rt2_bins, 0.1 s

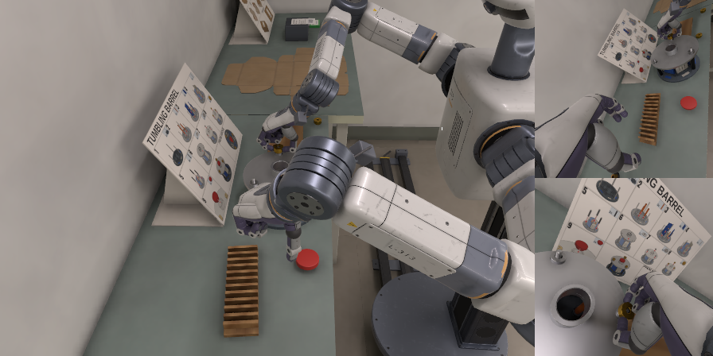R 547 -47 115, 0 -1 -100, 97 -23 0, 12, tips 15 27 106, 19 64 108, 6 43 71, -9 40 63, -21 39 57. L 511 418 285, -1 0 -100, -70 71 1, 63, tips 15 -8 124, 23 -86 126, 6 -85 126, -10 -41 66, -22 -39 59. Base. Camera 455 856 771, 11 -77 -63, -99 -10 -5

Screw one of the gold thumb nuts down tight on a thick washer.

0 127 128 127 128 128 115 255 128 130 127 128 126 126 128 128 128 128 128 128 128 128 128 128 128 128 128 128 128 87 128 128 128 128 128 128 128 128 128 128 128 128 128 128 128 128 128 128
